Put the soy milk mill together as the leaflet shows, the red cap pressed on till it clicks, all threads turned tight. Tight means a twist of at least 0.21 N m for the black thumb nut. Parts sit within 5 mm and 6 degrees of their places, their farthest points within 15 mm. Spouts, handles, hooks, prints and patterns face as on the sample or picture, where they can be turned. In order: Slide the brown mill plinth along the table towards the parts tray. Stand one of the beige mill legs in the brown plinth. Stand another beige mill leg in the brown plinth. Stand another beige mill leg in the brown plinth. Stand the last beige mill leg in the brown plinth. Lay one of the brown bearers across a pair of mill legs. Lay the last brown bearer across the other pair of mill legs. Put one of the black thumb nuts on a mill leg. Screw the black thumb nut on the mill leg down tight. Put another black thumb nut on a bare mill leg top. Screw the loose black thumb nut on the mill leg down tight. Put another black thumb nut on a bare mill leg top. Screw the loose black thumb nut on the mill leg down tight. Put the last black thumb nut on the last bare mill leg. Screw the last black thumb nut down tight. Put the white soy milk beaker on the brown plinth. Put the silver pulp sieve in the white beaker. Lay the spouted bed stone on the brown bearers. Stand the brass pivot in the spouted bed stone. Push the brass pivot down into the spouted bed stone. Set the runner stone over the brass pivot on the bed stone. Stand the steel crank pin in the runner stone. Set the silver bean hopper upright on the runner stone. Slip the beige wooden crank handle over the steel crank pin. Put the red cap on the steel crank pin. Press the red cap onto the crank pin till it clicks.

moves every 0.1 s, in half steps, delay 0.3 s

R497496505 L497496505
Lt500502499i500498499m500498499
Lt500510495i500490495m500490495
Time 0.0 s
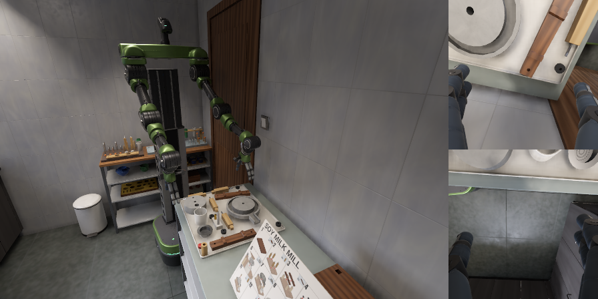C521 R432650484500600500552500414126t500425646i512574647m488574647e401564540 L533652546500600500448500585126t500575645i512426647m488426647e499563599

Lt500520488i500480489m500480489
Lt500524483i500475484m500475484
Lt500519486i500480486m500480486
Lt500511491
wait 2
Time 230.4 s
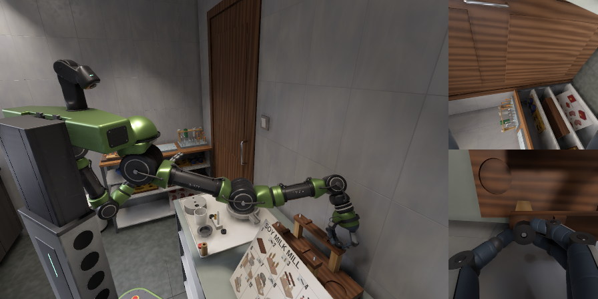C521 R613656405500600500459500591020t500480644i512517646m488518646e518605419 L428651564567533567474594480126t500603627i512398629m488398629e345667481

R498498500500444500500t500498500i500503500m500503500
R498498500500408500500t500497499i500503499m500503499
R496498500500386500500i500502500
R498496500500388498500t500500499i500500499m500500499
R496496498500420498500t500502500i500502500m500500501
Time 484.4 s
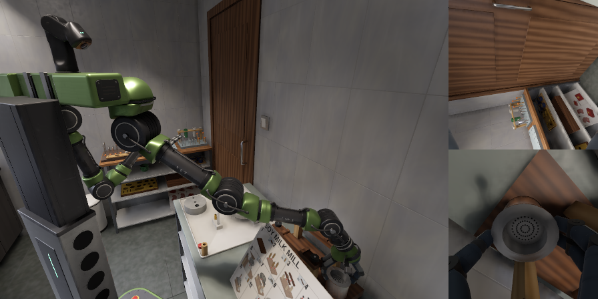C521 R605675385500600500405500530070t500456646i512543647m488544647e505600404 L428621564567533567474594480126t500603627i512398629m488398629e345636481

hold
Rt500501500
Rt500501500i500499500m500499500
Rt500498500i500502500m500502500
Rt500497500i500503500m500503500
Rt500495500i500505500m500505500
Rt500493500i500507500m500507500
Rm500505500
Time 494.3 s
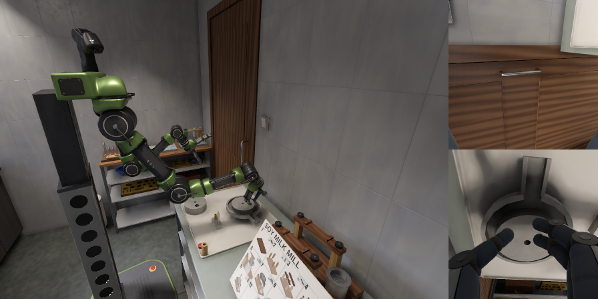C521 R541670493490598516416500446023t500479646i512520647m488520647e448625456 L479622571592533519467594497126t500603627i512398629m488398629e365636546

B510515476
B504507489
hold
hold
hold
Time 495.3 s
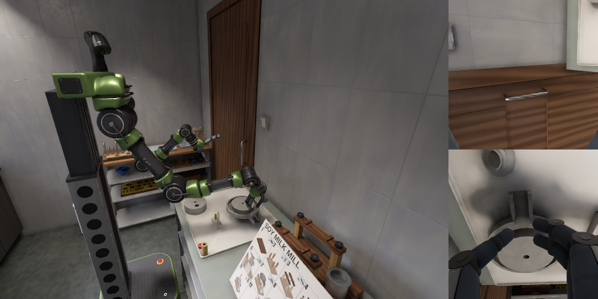C521 R542670483492598517410500457023t500479646i512520647m488520647e445625458 L490621568594533508467594501126t500603627i512398629m488398629e373636557

hold
hold
hold
Rt500497500i500503500m500503500 L502496496494496503500t500496502i500504502m500504502
R497500500t500488500i500511500m500511500 L506492489484490506500t500487509i500513508m500513508
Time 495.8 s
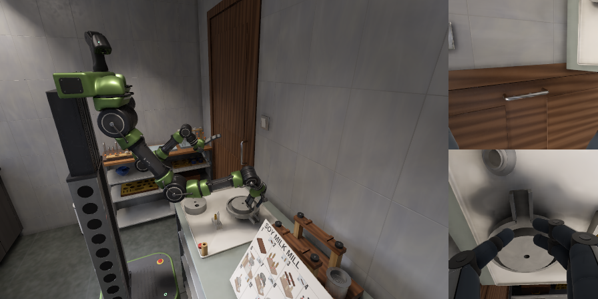C521 R542670484492598517410500457023t500479646i512520647m488520647e445625458 L490621568594533508467594501126t500603627i512398629m488398629e373636558

R499502499t500486500i500513500m500513500 L515496478470482511500t500487509i500513508m500513508
R499506499t500489500 L521504470458474516500t500488509i500513508m500513508
R500506497 L529518463448468520500t500489508i500511507m500511507
R499508499 L532524458442466522500t500488508i500512508m500512508
R499508499 L535532458438464524500t500487507i500511507m500511507
R497510497 L535534458438464524500t500486505i500511506m500511506
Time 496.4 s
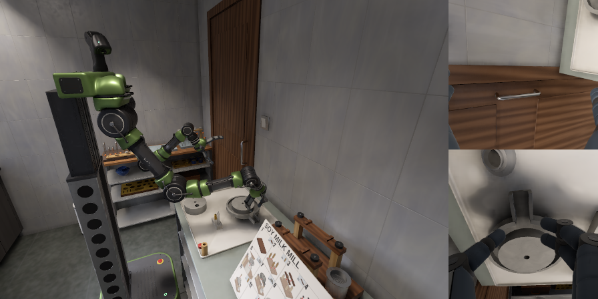C521 R542671483492598517410500457049t500466646i512532647m488532647e445625458 L494622564589543513461589475126t500587638i512414639m488414639e381634557

R497510497 L533538459436462525500t500488502i500511503m500511503
R497512497 L533542459436462525500t500488501i500511502m500511502
R499512499 L533546459436462525500t500488500i500512501m500512501
R499514499 L533548459438462524500t500488500i500512500m500512500
R499514499 L533552459438462524500t500489500i500511500m500511500
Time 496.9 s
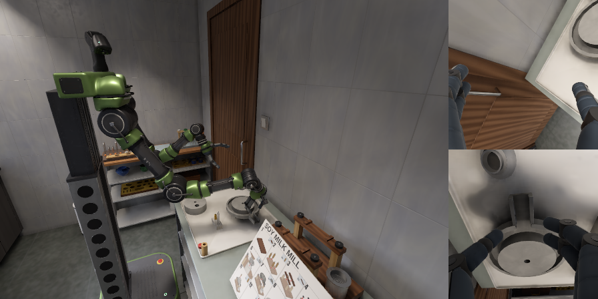C521 R542673483491598517410500457051t500465646i512533647m488533647e445625458 L501630555578562512460563433123t500569646i512429646m488429646e392630558

R499514499 L533554459436462522500t500489500i500511500m500511500
R497514500 L533560459436464522500t500488500i500511500m500511500
R497512500 L535566461436464522500t500489500i500511500m500511500
R497510500 L533574462438464524500t500489500i500511500m500511500
R497508500 L533582462438462524500t500488500i500512500m500512500
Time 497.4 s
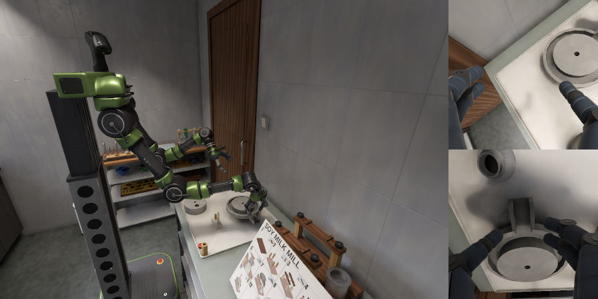C521 R543677482491598517410500457051t500465646i512533647m488533647e445625458 L509643545562579497479513403086t500550646i512447647m488447647e398628559

R497508500 L533594462439462522500t500488500i500512500m500512500
R497506500 L532606463441464521500t500488500i500512500m500512500
R499506501 L527612470451470517500t500488500i500512500m500512500
R499504501 L520608480463476512500t500488500i500512500m500512500
R499502501 L511586488478486506500t500494500i500513500m500513500
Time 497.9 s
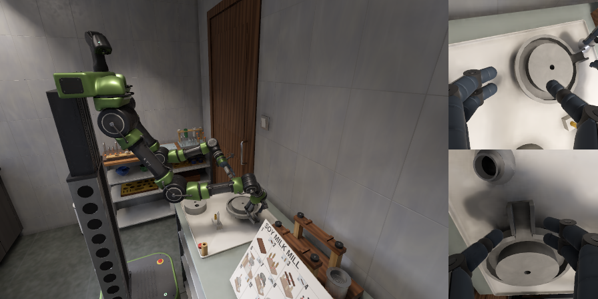C521 R543679482491598517410500456051t500465646i512533647m488533647e445625458 L516659536551583477505471405055t500535646i512463647m488463647e401626560

L503562495t500495500i500506500m500506500
R497500500 L499534499497498500500i500505500m500505500
Lt500491497i500505498m500505498
Lt500499500i500502500m500502500
Li500501500m500501500
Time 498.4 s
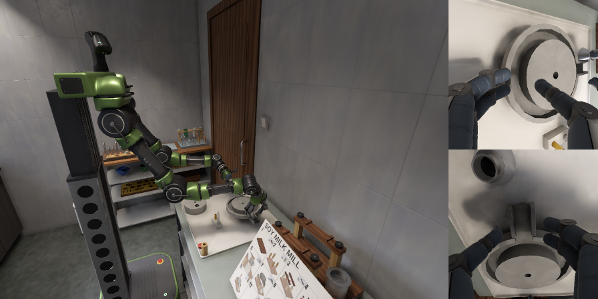C521 R543680482492598517410500456051t500465646i512533647m488533647e445625458 L520679532549580466520452415027t500522646i512478647m488478647e404624560

hold
hold
Lt500501500
hold
hold
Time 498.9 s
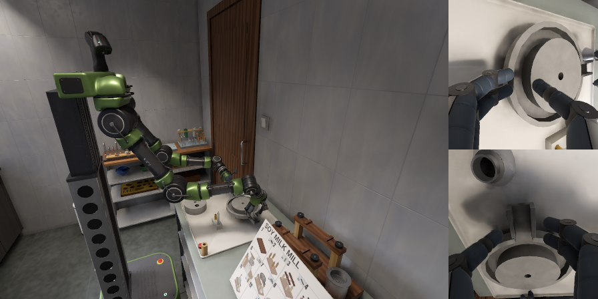C521 R543680482492598517410500457051t500465646i512533647m488533647e445625458 L520679532549580466520452415024t500521646i512480647m488480647e405624560

L497496503
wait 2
L497498500
hold
R497504503 L496504501
R497514503 L488516505500498500500
R497526503500502500500 L487528506
R499534501 L488540505
R499534501 L493542504
R497530500 L497538503
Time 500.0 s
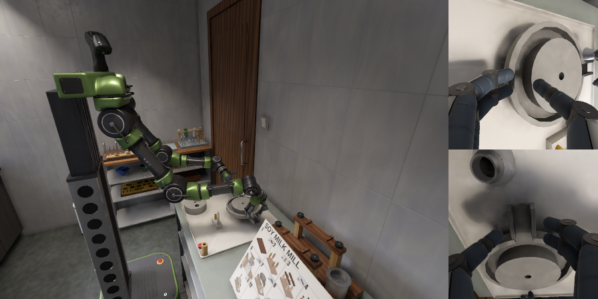C521 R543682482491598517410500457051t500465646i512533647m488533647e445625458 L519681533549581466521452415024t500521646i512480647m488480647e404624560

R497522500t500509500i500492500m500492500 L499524501t500495500i500505500m500505500
Rt500504499i500497499m500497499 L499510499
Rt500516496i500488498m500488498 L497502497t500495500i500505500m500505500
Rt500505500i500495500m500495500 Lt500495500i500505500m500505500
Rt500499501 Lt500495500i500505500m500505500
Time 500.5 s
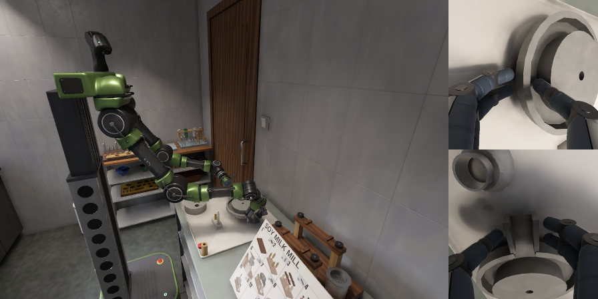C521 R543689482491598518410500457042t500470646i512529647m488529647e445625458 L519689533549581467521452415018t500518646i512483647m488483647e406623560

Rt500509498i500493499m500493499 Lt500495500i500502500m500505500
Rt500525490i500482494m500482494 Lt500495500i500500499m500501500
Rt500537481i500473489m500473489 Lt500487494i500511495m500511495
Lt500475485i500522490m500521490
Rt500535482i500472489m500472489 Lt500467476i500529485m500529484
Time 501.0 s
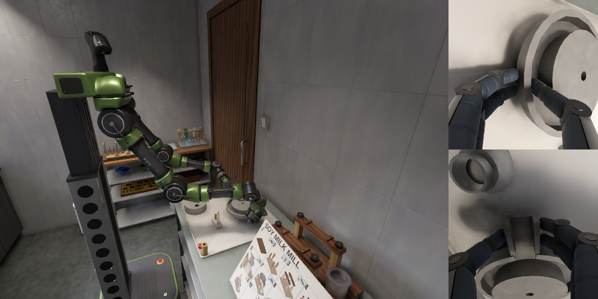C521 R543689482492598517410500457035t500473645i512525646m488525646e445625458 L519689533549581467521452415009t500513646i512486647m488487647e406623560

R497490500t500535483 L496492501t500468478
R497482500m500471489 L496482501m500529484
R499466501 L496468501i500527486
R499448501 L496448501
R500424500 L499422501
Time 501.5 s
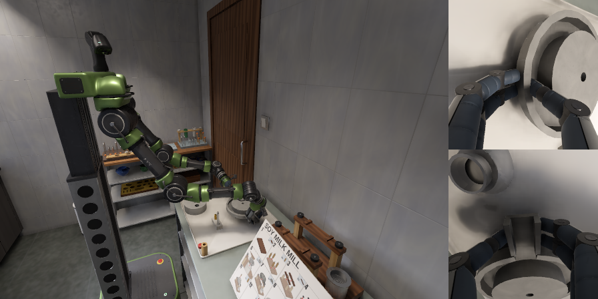C521 R543689482491598517410499457033t500475644i512525646m488525646e445625458 L519689533549581467522452415005t500510644i512488646m488488646e406623560

R499406499 L499402499
R504384496 L500380497
R513372494 L507368496
R525366491 L519362494
R532370488500498500500 L528368489
